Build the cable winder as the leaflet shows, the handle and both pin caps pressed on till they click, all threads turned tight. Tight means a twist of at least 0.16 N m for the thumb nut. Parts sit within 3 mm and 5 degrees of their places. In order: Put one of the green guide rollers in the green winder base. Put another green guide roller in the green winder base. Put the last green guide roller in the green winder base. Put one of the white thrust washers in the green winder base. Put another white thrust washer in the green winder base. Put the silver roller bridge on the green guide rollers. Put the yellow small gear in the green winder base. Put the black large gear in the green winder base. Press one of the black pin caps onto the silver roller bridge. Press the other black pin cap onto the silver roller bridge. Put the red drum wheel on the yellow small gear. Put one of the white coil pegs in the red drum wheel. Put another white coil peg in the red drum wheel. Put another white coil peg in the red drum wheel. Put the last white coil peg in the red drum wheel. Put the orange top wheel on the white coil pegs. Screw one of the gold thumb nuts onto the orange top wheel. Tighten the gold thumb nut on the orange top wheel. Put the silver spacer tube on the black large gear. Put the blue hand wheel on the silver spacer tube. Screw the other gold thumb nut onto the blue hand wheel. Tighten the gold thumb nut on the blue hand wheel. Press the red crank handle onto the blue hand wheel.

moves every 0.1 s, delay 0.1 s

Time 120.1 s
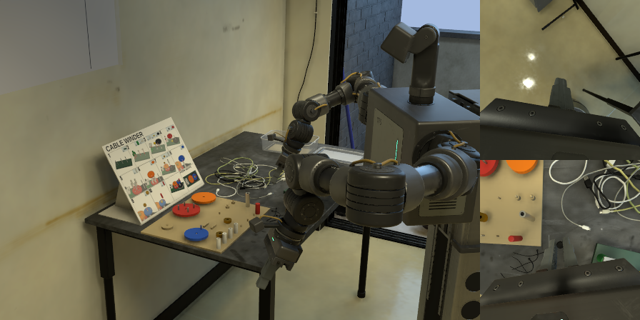C520 R533710770459591512528500596013e613625789 L513684544458591494487500599000e562605493

R528498526500519500500e528503496
R530499527500520500500
R530500527500520500500
R530502526501519500500
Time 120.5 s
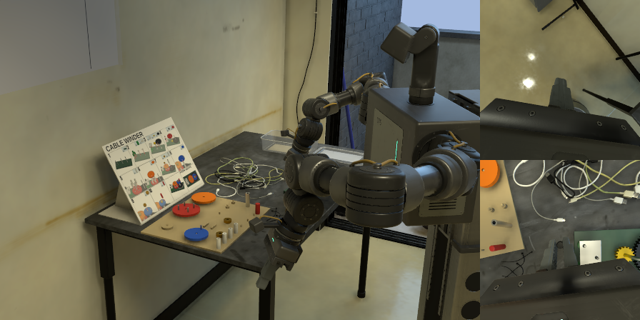C520 R545709781463591521552501585013e624625787 L513684544458591494487500599000e562605493

R524504522501516499500
R515506514500512499500
R507507507500507500500
R503508503e502504499
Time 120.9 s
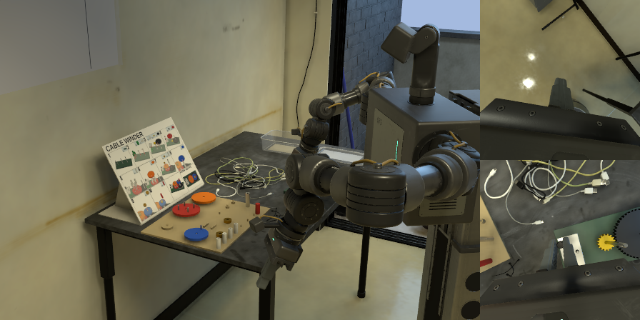C520 R551711787468591528566500575013e628624786 L513684544458591494487500599000e562605493

R501507501500501500500e501505500
hold
hold
hold
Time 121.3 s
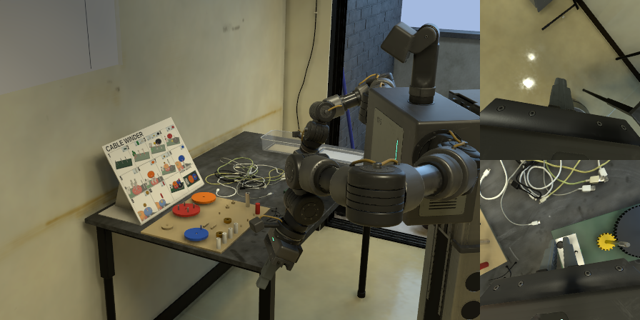C520 R552713788468591528567500574013e628626786 L513684544458591494487500599000e562605493

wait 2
R499502499
R499503499
R498506500
R499508500
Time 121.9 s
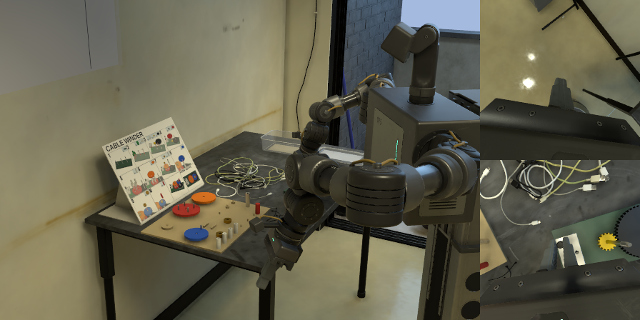C520 R551714787469591528567500574013e628626786 L513684544458591494487500599000e562605493

R500512500
R500513500
R500510500
hold
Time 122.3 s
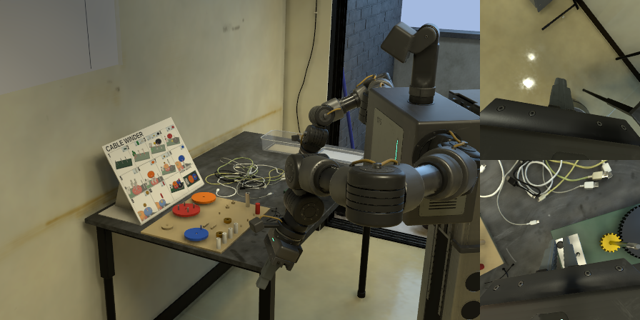C520 R551717787468590529567500574013e626626787 L513683543458591494487500599000e562605493

R501505500
R501502500
R501498500
R500496499
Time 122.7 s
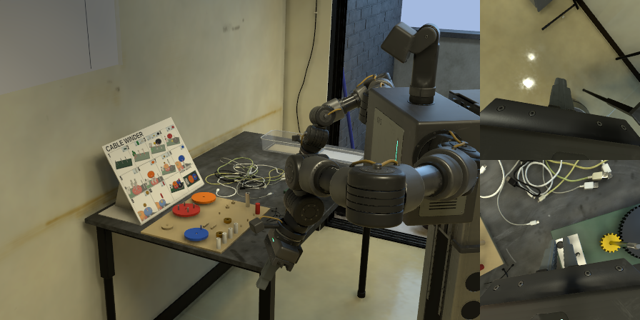C520 R551717787468590529567500574013e627626787 L513684544458591494487500599000e562605493

R500495499
hold
hold
R500495499501500501510
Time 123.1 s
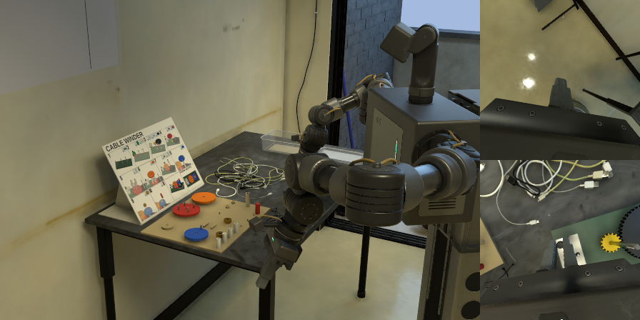C520 R551717787469591528567500575013e626626787 L513683544459591494487500599000e562605493

R500495499501500501508
hold
hold
R502499500
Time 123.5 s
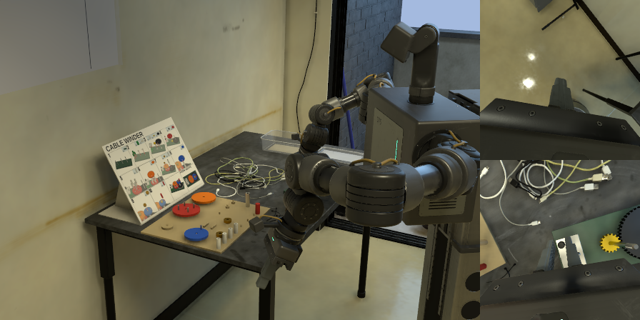C520 R551715787468590528567500574021e627626787 L513684544458591494487500599000e562605493

R501495501
R499489500e502499500
R490483495500497500500e494499501
R479480489500493500540e483497503
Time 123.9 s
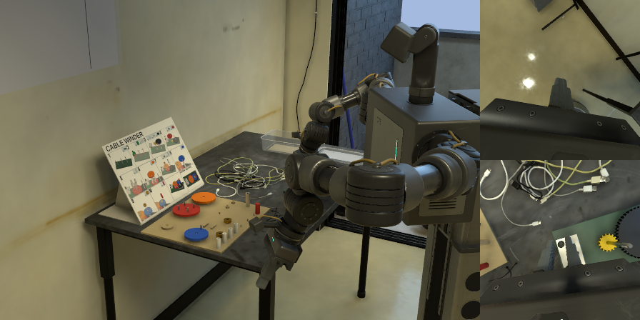C520 R550712787468590528566500575021e627625787 L513684544458591494487500599000e562606493

R464484483500490499540e466497508
R453490479500490499540
R446493476500489500540
R446495475500488500540
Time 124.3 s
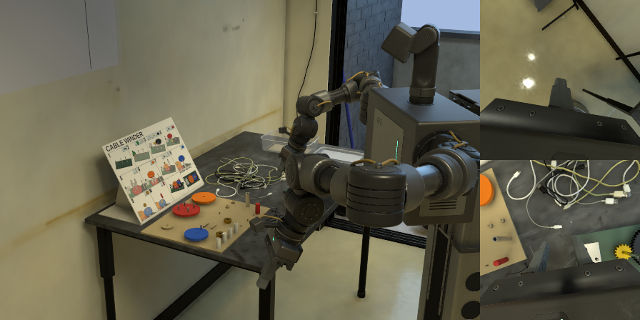C520 R534707779465591523555500583058e610624789 L513684544458591494487500599000e562605493

R446495475500487500540
R447495475500487500538
R446496475500487500500
R446498475500487500500
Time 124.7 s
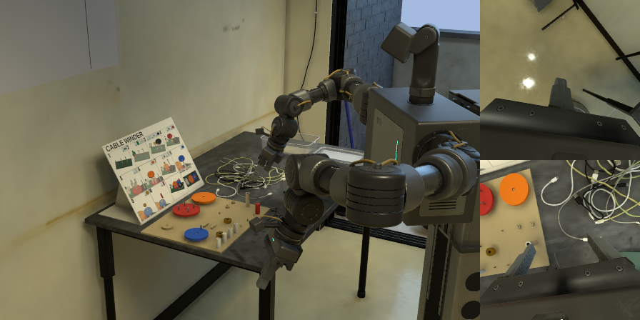C520 R513705769461591517540500592110e589622788 L513684544458591494487500599000e562605493

R446500475500488500500
R446501474500487501500
R447503474500487501500e451497483
R448506475500487501500e453495482
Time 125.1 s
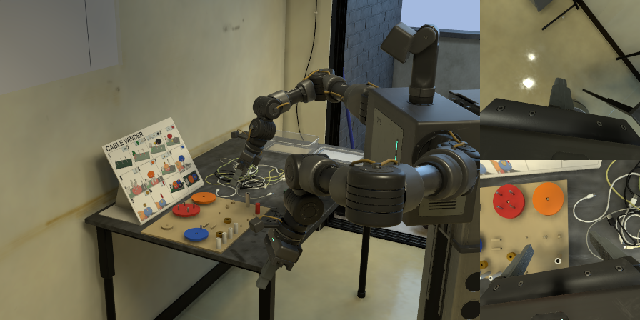C520 R492706759459591510523500597110e570622783 L513684544458591494487500599000e562605493

R447507476500487500500e453498479
R448510476500486500500e455503476
R448512476500487500500e456504474
R448512476500487501500
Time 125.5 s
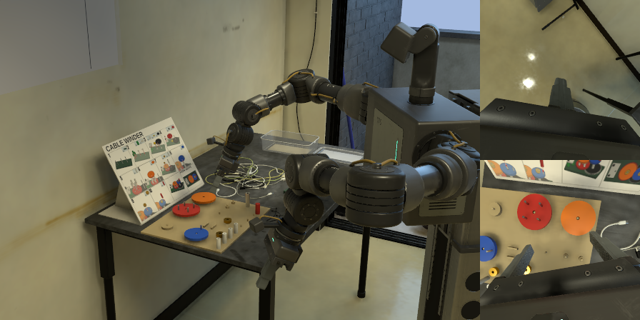C520 R474709750458591503508500600110e556621776 L513684544458591494487500599000e562605493

R451513476500488501500
R454514478500489501500
R465514483500492500500
R477514489500494500500
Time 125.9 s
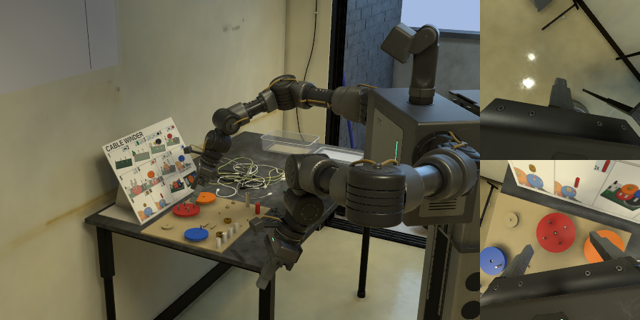C520 R455714741458591496492500600110e540624763 L513684544458591494487500599000e562605493

R490513496
R497510500
R500505501
hold
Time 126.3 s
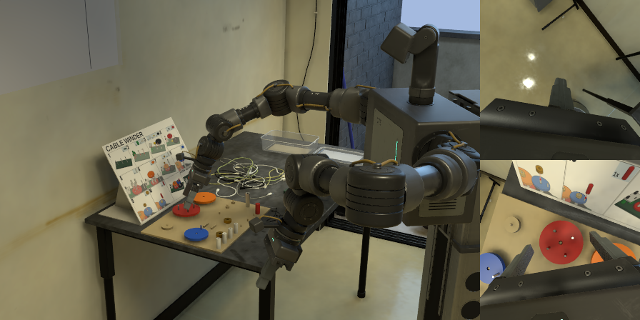C520 R451719739458591495488500599110e534628757 L513684544458591494487500599000e562605493

hold
hold
hold
hold
R500503499
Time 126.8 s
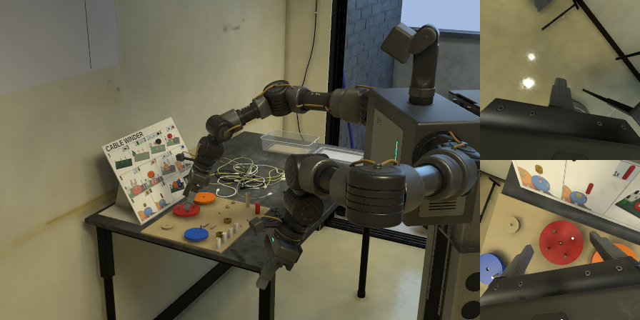C520 R451719739458591495488500599110e534628757 L513684544458591494487500599000e562606493

R500507499500499501500
R500512498
R501515499
R500514499
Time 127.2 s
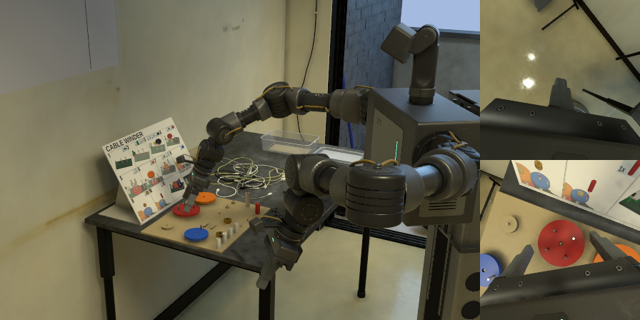C520 R451722739457590494487500599110e534629757 L513684544458591494487500599000e562606493

R500511500
R500507500
hold
R500501500
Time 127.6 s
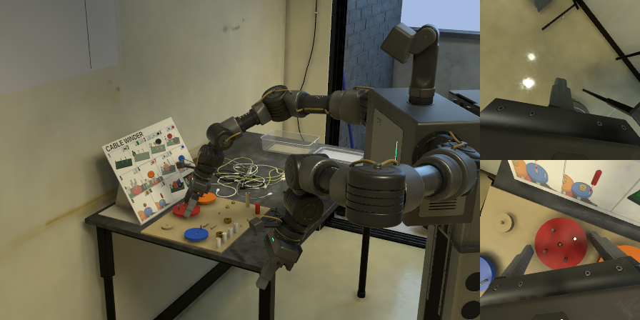C520 R451726739457590494487500599110e533632755 L513684544458591494487500599000e562605493

hold
R501500500500500500460
R501500500500500500460
R500500500500500500460
R500500500500500500490
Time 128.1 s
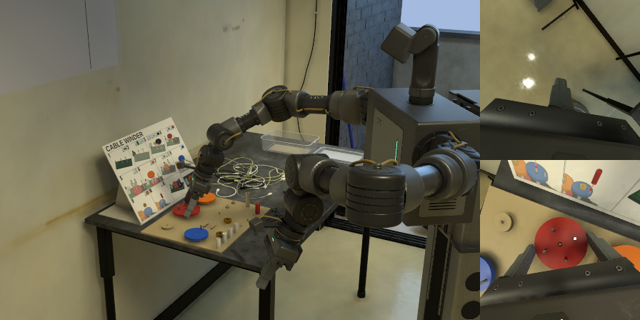C520 R451726739457590494487500599098e533632756 L513684544458591494487500599000e562606493

R500496500500500500490
R500490500500500500490
R502483501500502500500
R507477504500506500500
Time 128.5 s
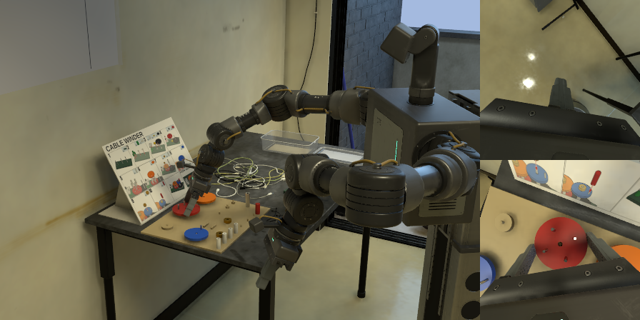C520 R451725739457590494487500599097e534632756 L513684544459591494487500599000e562606493

R520475511500510500500
R534475519500514500500
R546478525500517499500
R550480527500519499500e537486531
